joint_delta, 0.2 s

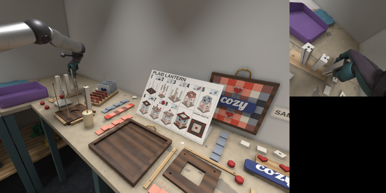R joints -21 79 38 33 -3 58 -71, 609 458 158, 1 0 -100, -13 99 0, 18, tips 15 30 124, 24 63 126, 6 64 125, -10 40 58, -21 40 53. Torso joints 776. Base. Camera 239 -646 466, 67 62 -41, 69 -72 4

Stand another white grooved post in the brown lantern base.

R501496500502500502502485t502519494i499489496m500491497r500501499l500501499 B500500500
